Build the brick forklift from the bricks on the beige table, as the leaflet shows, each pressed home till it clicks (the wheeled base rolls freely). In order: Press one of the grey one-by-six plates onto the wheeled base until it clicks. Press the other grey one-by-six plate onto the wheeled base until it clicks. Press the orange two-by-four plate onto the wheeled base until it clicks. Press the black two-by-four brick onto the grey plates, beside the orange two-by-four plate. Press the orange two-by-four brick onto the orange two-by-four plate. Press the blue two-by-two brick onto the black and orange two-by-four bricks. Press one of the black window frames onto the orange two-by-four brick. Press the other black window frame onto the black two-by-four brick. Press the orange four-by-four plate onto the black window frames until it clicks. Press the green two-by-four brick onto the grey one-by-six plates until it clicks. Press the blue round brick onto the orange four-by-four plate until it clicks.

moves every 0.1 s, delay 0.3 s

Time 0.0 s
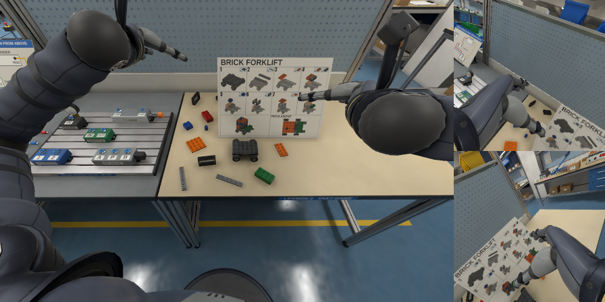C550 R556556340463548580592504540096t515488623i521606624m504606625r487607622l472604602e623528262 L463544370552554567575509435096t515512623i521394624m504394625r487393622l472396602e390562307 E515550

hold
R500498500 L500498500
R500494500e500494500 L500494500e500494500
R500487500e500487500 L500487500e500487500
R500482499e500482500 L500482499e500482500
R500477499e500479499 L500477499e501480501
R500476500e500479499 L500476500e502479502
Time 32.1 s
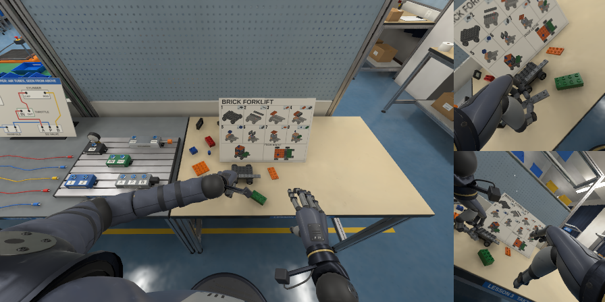C550 R551636303500577564500436577096t515488623i521606624m504606625r487607622l472604602e583619180 L510662343511599498476500403004t518467606i518440607m507455564r490459556l478459551e422615295 E515550

L523503536501490500500e540497513
L519507530501491500500
L514510523501493500500
L509511515501496500500
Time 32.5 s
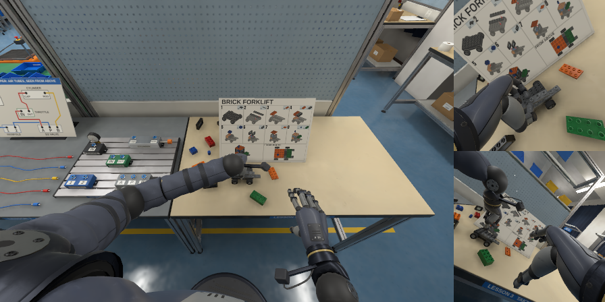C550 R551636303500577564500436577096t515488623i521606624m504606625r487607622l472604602e583619180 L520661359511599499490500400004t518467606i518440607m507455563r490457556l478459551e440614302 E515550

L504510508501498500500
L501506503
hold
hold
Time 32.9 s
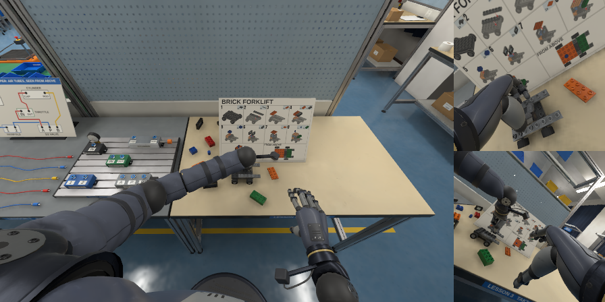C550 R551636303500577564500436577096t515488623i521606624m504606625r487607622l472604602e583619180 L526665368511599500499500400004t518467606i518440607m507455563r490457556l478459551e449613304 E515550

hold
hold
L499501500498502497500
L498503499496504493500
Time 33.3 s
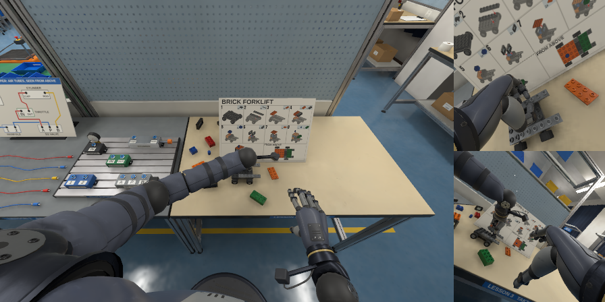C550 R551636303500577564500436577096t515488623i521606624m504606625r487607622l472604602e583619180 L526666368511599501499501400004t518467606i518440607m507455563r490457556l478459551e449614304 E515550

L498505499496503494500
L499505499497501497500
L499504500499501499500
hold
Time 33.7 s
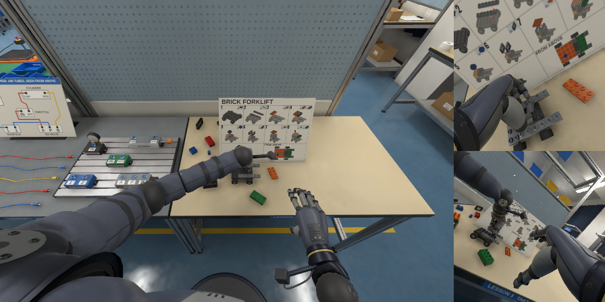C550 R551636303500577564500436577096t515488623i521606624m504606625r487607622l472604602e583619180 L526667368518598496496497400004t518467606i518440607m507455563r490457556l478459551e446614303 E515550

hold
hold
hold
hold
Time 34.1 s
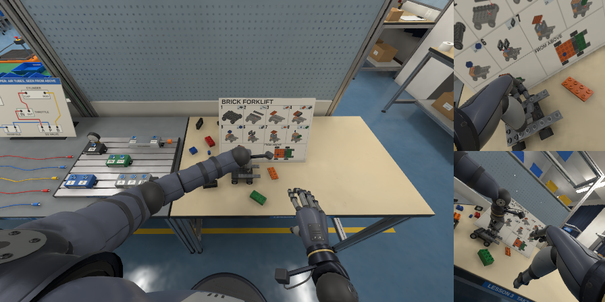C550 R551636303500577564500436577096t515488623i521606624m504606625r487607622l472604602e583619180 L526668368519598495495496400004t518467606i518440607m507455563r490457556l478459551e446614303 E515550

L500501499
hold
L500502500
L500502500
L500502500
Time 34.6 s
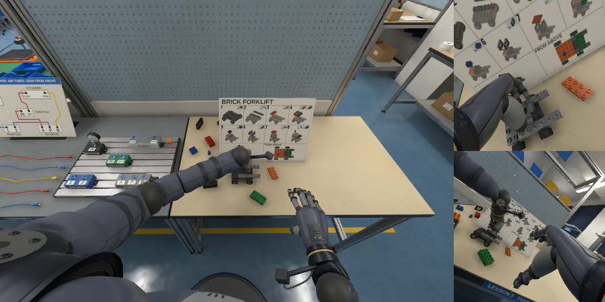C550 R551636303500577564500436577096t515488623i521606624m504606625r487607622l472604602e583619180 L526669367519598495495496400004t518467606i518440607m507455563r490457556l478459551e446614303 E515550

hold
L500501500
hold
hold
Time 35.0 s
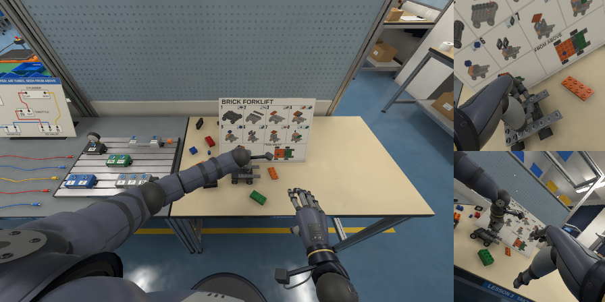C550 R551636303500577564500436577096t515488623i521606624m504606625r487607622l472604602e583619180 L526669368519598495495496400004t518467606i518440607m507455563r490457556l478459551e446614303 E515550

hold
Lt500497499i501503499
Lt500500501i500501500
Lt500502500i500498500
Lt500504501i499497500
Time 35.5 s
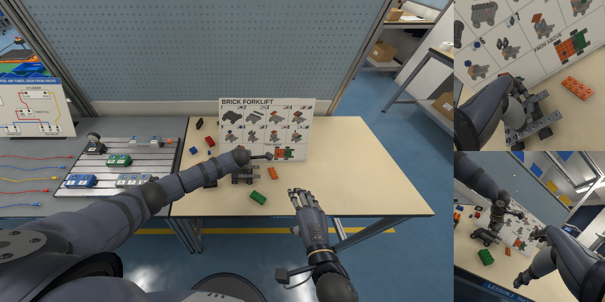C550 R551636303500577564500436577096t515488623i521606624m504606625r487607622l472604602e583619180 L526669368519598495495496400004t518467606i518440607m507455563r490457556l478459551e446614303 E515550

L500500500t500504501i499496500
Lt500502500m500500501r500500501l500500501
Li500498500m500501505r500502504l500501503
Lm500502506r500501503
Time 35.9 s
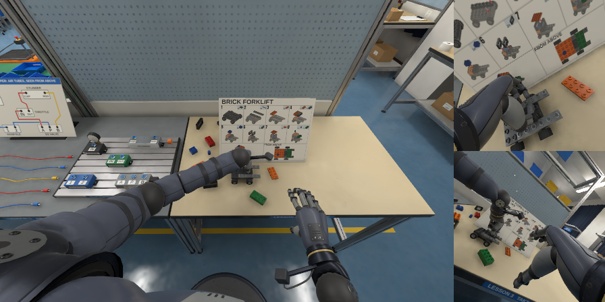C550 R551636303500577564500436577096t515488623i521606624m504606625r487607622l472604602e583619180 L526669367518598495495496400010t518470607i518437608m507455563r490457556l478459551e446614303 E515550

Lm500501506r500500504l500500503
Lt499500500m500500505r500500504l500500503
Lm500500504l500500503
Lm500500503
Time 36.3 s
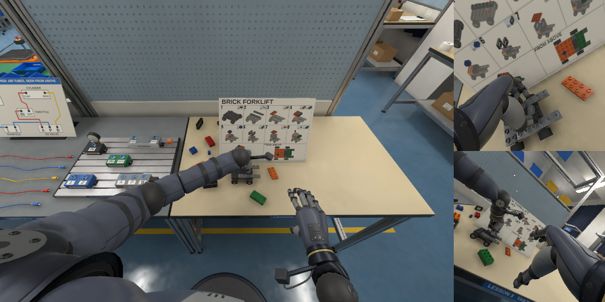C550 R551636303500577564500436577096t515488623i521606624m504606625r487607622l472604602e583619180 L526669367519598495495496400010t518471606i518435608m507456569r490458560l478459554e446614303 E515550

L500498500r500500502l500500502
L500495500
L500492500m500500501r500500502
L500490500r500501501
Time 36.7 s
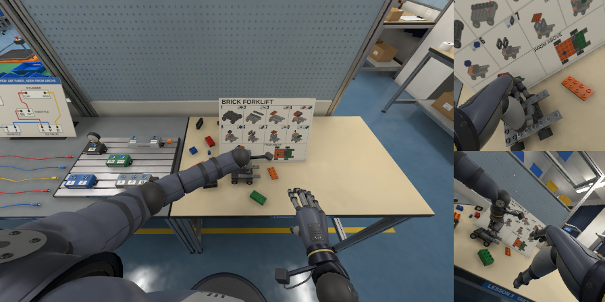C550 R551636303500577564500436577096t515488623i521606624m504606625r487607622l472604602e583619180 L526669368519598495495496400010t517471606i518435608m507456573r490459564l478460558e446614303 E515550

L498492500501500503500t500495500i500505500r500501502l501501502
L494495500502499508500r500501501
L493498500503500511500i500505500l501501501
L492499501503500512500i500505500e505494507
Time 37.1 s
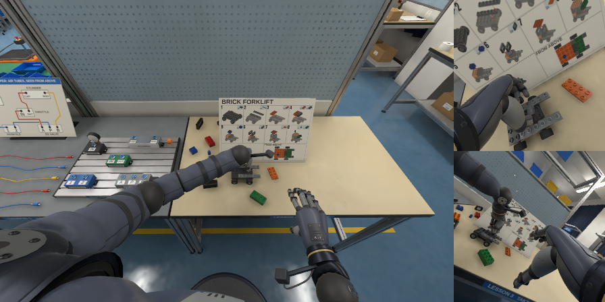C550 R551636303500577564500436577096t515488623i521606624m504606625r487607622l472604602e583619180 L525665368517598496495496400008t517470606i518436608m507456574r490459565l478460559e446614304 E515550

L494499501502500510500t500499500i501505500
L497499500t500498500i501505500
Lt500497500i501505500
Lt500497500i500505500
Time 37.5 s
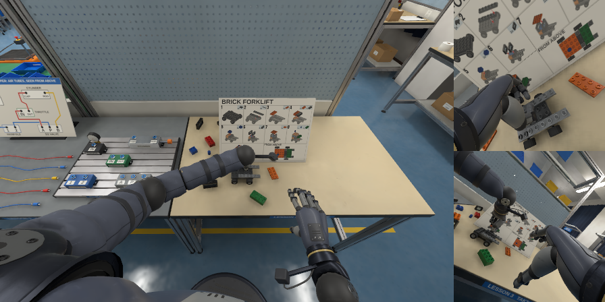C550 R551636303500577564500436577096t515488623i521606624m504606625r487607622l472604602e583619180 L521665368501600500496500400001t517465607i518443608m507456574r490460566l479461560e448612306 E515550

Lt500497500
Lt500497500
Lt500496500
Lt500495499
